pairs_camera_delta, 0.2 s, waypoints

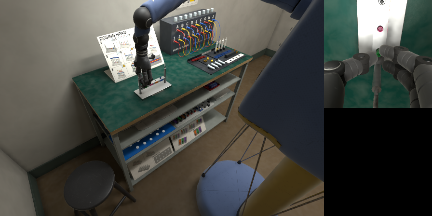R -110 -151 1020, -3 73 69, 61 56 -56, 4, tips 0 -12 175, 15 11 175, -15 19 178. Base. Camera 1474, -1 -73 -68

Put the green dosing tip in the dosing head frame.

position x=+0 y=-3 z=-3 grip=+4 thumb thumb_x=+0 thumb_y=-2 thumb_z=+0 index index_x=+0 index_y=+2 index_z=+0 middle middle_x=+0 middle_y=+1 middle_z=+0 | base forward=+0 left=+0 turn_left=+0.0
